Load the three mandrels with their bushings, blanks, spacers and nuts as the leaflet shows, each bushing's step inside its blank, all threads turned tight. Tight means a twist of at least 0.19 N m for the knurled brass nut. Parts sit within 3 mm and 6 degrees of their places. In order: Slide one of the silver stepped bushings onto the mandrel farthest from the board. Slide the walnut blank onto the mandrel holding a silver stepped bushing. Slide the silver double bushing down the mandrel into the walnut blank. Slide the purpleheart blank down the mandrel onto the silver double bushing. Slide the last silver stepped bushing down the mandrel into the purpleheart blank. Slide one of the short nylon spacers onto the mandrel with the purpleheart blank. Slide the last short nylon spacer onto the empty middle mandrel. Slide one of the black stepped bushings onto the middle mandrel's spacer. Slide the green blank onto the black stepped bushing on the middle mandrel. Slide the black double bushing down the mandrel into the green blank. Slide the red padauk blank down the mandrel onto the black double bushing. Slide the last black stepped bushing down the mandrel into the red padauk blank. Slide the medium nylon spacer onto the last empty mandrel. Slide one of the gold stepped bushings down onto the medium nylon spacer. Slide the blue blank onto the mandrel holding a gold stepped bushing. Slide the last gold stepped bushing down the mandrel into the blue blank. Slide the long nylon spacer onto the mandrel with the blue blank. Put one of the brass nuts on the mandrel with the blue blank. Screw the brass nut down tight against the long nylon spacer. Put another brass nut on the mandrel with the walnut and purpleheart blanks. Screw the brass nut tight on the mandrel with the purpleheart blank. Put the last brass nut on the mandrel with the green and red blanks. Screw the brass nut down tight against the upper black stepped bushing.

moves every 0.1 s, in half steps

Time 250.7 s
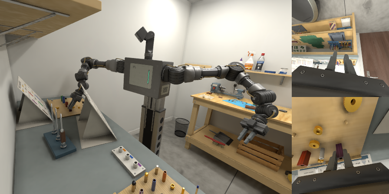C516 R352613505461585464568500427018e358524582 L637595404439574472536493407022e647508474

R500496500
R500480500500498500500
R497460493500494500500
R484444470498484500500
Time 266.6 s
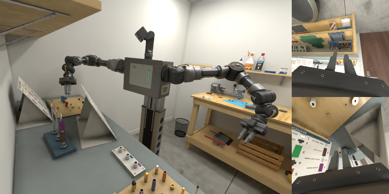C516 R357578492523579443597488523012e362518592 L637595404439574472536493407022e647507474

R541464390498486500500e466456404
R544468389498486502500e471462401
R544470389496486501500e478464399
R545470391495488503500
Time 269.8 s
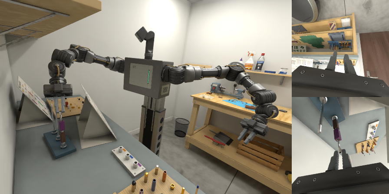C516 R409569390533579448585500553012e381503489 L637595404439574472536493407022e647507474

hold
hold
R500518502
R500534502
R498542502
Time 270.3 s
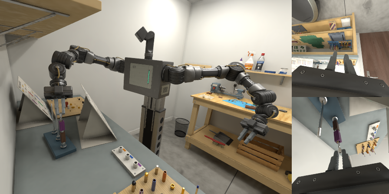C516 R409571390533579448585500553012e380505489 L637595404439574472536493407022e647508474

R498536502
R500528502e501510496
R500520502
R500510502
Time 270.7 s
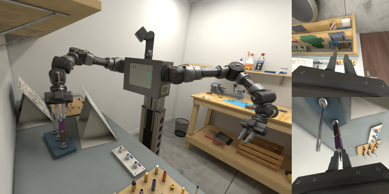C516 R408578390533579448585500553011e380508488 L637595404439574472536493407022e647507474

hold
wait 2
R500500502500500500511
hold
hold
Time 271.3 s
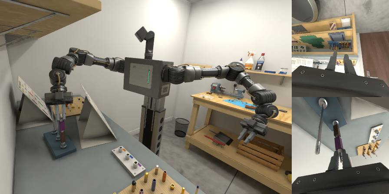C516 R409579390533579448585500553011e380509488 L637595404439574472536493407022e647507474

hold
R494494507
R485488521
R476478535
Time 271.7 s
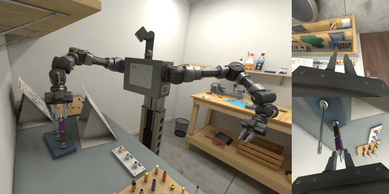C516 R407578391533579448585500553022e379508490 L637595404439574472535493407022e647507474

R465468547500502500500
R453458555500506500504
R435446561500510500500
R423446569500514500500e457464582
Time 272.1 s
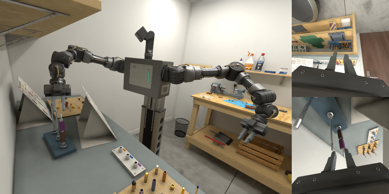C516 R399570402531579446587500550026e371503501 L637595404439574472535493407022e647507474

R413454577500516500500e456468593
R411472584498518500500e457478599
R410486588498522500500
R412498591498524500500
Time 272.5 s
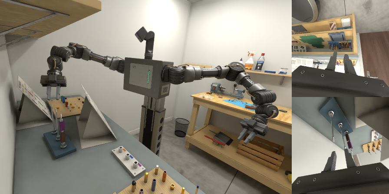C516 R384564415525578442592501540026e362499520 L637595404439574472535493407022e647507474

R415504594498526500500
R417510594498526500500
R419514594498528500500e478518606
R419520594498528500500e485518603
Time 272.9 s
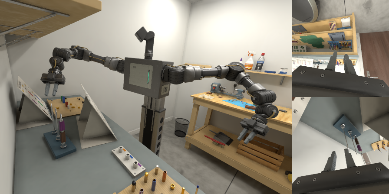C516 R365565436513577437598501521026e356502541 L637595404439574472535493407022e647507474

R421522597498528500500e490524600
R423526597498528500500e495526603
R423528597498526500500
R425530598498526500500
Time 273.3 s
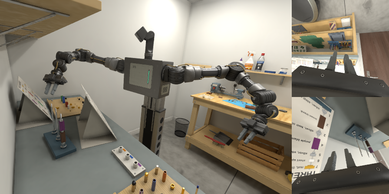C516 R352569452502576435600501504026e355507561 L637595404439574472535493407022e647508474

R425530598500524500500
R426532600500524498500
R426534598500522498500
R428536599500520498500
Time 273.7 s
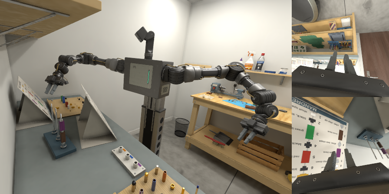C516 R335576474491575435599500486026e358514578 L637595404439574472535493407022e647507474

R428536599500518500500
R430538599502516500500
R430538599502514498500
R432540599502514498500
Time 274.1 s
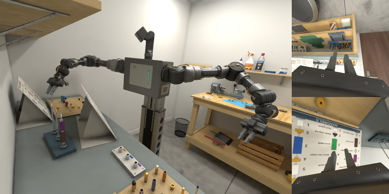C516 R322583493484576437597500475026e362520591 L637595404439574472536493407022e647507474

R430540599502512498500
R432542599504512499500
R433540598504510501500
R435542598504510501500
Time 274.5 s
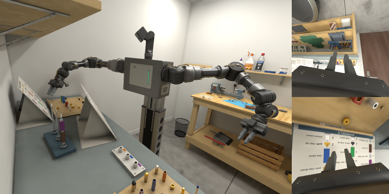C516 R310590510481577440595499469026e365523598 L637595404439574472536493407022e647507474

R433542598502510500500
R435542598502508498500
R432544599502508500500
R433544598502508500500
